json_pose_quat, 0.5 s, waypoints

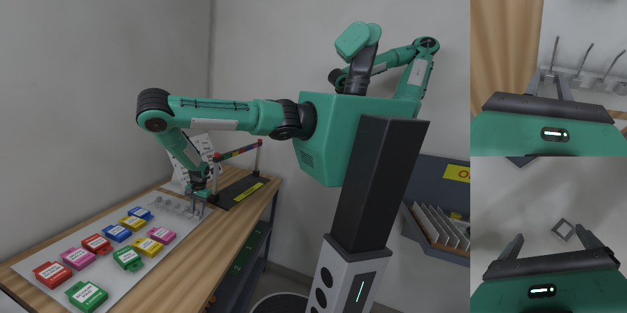R 361 -284 552, 25 -78 -57, 25 63 -74, 110. L 264 502 46, 0 0 -100, 63 78 0, 34. Base. Camera -608 605 608, 91 -27 -31, -25 -96 9
{"right": {"position": [0.361, -0.284, 0.552], "rotation": [0.172, 0.060, 0.885, -0.428], "gripper": 0.110}, "left": {"position": [0.264, 0.502, 0.046], "rotation": [0.002, 0.333, 0.943, 0.000], "gripper": 0.034}, "base": [0.000, 0.000, 0.000]}

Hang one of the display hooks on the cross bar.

{"right": {"position": [0.362, -0.284, 0.552]}, "left": {"position": [0.264, 0.502, 0.048], "gripper": 0.000}}
